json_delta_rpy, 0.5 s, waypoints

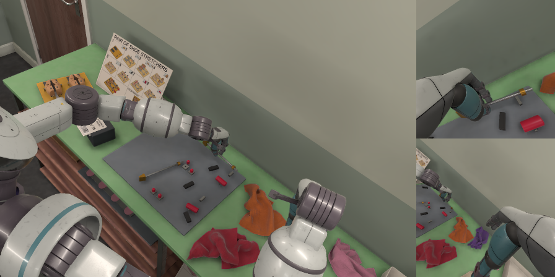R 466 -672 458, 0 0 -100, 100 0 0, 119, tips 21 -14 152, 30 130 154, 6 130 155. L 837 -298 104, 1 -6 -100, -98 18 -2, 2, tips 20 -48 153, 34 -68 155, 8 -73 153. Base. Camera -151 -590 1303, 64 22 -74, 46 -88 13

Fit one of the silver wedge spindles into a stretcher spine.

{"right": {"position": {"x": -0.4, "y": 0.1, "z": 0.1}, "rotation": {"roll": -0.1, "pitch": 0.0, "yaw": 0.0}}, "left": {"position": {"x": -85.4, "y": 23.6, "z": 35.8}, "rotation": {"roll": 0.1, "pitch": 0.3, "yaw": -0.1}, "grip": 0.00, "thumb": {"thumb_x": 3.8, "thumb_y": -18.2, "thumb_z": -6.2}, "index": {"index_x": -2.9, "index_y": 11.8, "index_z": -4.7}, "middle": {"middle_x": -0.5, "middle_y": 7.7, "middle_z": -3.7}}, "base": {"forward": -0.1, "left": -0.1, "turn_left": 0.0}}
